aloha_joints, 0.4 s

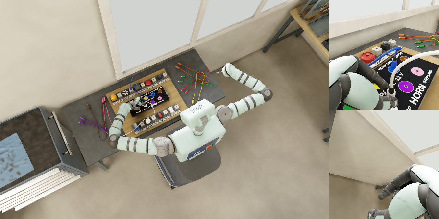R joints 117 121 -108 130 -149 103 -145, 358 -500 1061, -17 -19 -97, 76 -64 0, 11, tips 13 23 104, 13 55 105, 5 37 63. L joints 60 72 -71 102 146 -37 -1, 461 153 912, -39 -61 -69, -85 52 1, 2, tips 12 -29 105, 13 -49 106, 5 -38 53. Torso joints 245. Base. Camera -148 458 2694, 26 -22 -94, -47 -88 7
[1.049, 1.255, -1.242, 1.772, 2.541, -0.639, -0.020, 0.03, 0.012, -0.029, 0.105, 0.013, -0.049, 0.106, 0.005, -0.038, 0.053, 2.049, 2.113, -1.893, 2.268, -2.609, 1.804, -2.537, 0.13, 0.013, 0.023, 0.104, 0.013, 0.055, 0.105, 0.005, 0.037, 0.063, 0.245, 0.000, 0.000, 0.000]

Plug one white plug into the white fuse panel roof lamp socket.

[1.024, 1.233, -1.237, 1.750, 2.534, -0.634, -0.044, 0.00, 0.014, -0.042, 0.101, 0.015, -0.037, 0.102, 0.005, -0.038, 0.052, 2.049, 2.113, -1.892, 2.268, -2.609, 1.804, -2.537, 0.13, 0.013, 0.023, 0.104, 0.013, 0.056, 0.106, 0.005, 0.037, 0.063, 0.245, 0.000, 0.000, 0.000]
